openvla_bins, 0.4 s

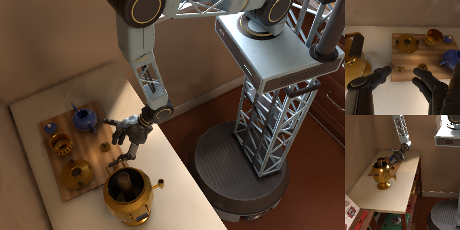R -213 134 1331, -61 61 51, -37 -78 50, 56, tips 0 -41 176, 30 126 156, 0 39 178, -30 39 178. Camera 2077, -4 -59 -81

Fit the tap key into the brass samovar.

129 143 148 128 128 128 94 128 128 128 128 128 128 128 128 128 128 128 128
